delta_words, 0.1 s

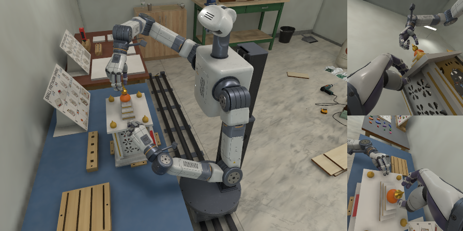R -238 515 861, 0 100 0, -27 0 -96, 39, tips 15 20 124, 24 74 125, 6 74 125, -10 40 67, -22 39 59. L -197 663 739, -68 26 69, 18 97 -19, 7, tips 15 -39 124, 24 -61 124, 7 -61 124, -10 -42 56, -22 -42 51. Base. Camera 895, -1 63 78, 100 1 0

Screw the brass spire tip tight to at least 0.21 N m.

R right 3 down 21 away 1 ccw 1t500500500i500500500m500500500r500500500l500500500 L up 1 tipaway 0 close 7t505466482i498515494m498515493r500499500l500500500 B500500500
